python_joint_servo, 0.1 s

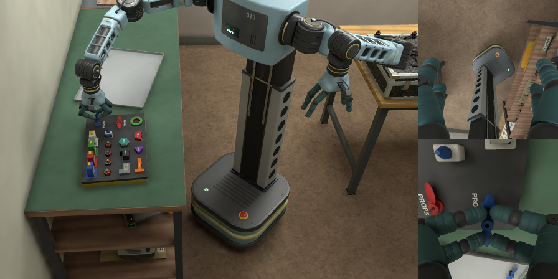R joints 84 39 -108 61 -83 69 -117, 574 -312 913, -1 0 -100, 74 -67 0, 2, tips 19 -9 108, 19 10 110, -19 9 108, -19 -11 111. L joints 98 118 -68 135 -71 113 -17, 235 422 1173, 0 0 -100, 80 -60 0, 112, tips 19 66 131, 19 -66 131, -19 -66 131, -19 66 131. Torso joints 784. Base. Camera 1289 817 2046, -56 -45 -70, -65 76 3
right.servo_j([1.473, 0.683, -1.891, 1.058, -1.445, 1.207, -2.046])
right.gripper.move(0.002)
right.move_thumb(0.019, -0.009, 0.108)
right.move_index(0.019, 0.010, 0.110)
right.move_middle(-0.019, 0.009, 0.108)
right.move_ring(-0.019, -0.011, 0.111)
left.servo_j([1.705, 2.063, -1.184, 2.358, -1.243, 1.968, -0.300])
left.gripper.move(0.112)
left.move_thumb(0.019, 0.066, 0.131)
left.move_index(0.019, -0.066, 0.131)
left.move_middle(-0.019, -0.066, 0.131)
left.move_ring(-0.019, 0.066, 0.131)
torso.move(0.784)
base.move(0.000, 0.000, 0.000)

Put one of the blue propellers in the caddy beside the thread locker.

right.servo_j([1.451, 0.654, -1.888, 1.019, -1.443, 1.190, -2.060])
right.gripper.move(0.000)
right.move_index(0.019, 0.007, 0.108)
right.move_ring(-0.019, -0.008, 0.108)
